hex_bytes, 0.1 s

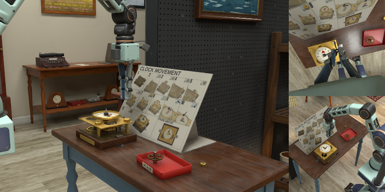R -66 207 1102, 2 100 1, 62 -1 -79, 13. Base. Camera 395, 0 19 98, 100 -1 0

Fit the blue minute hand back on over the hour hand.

7846F080B800800800EF6800800800
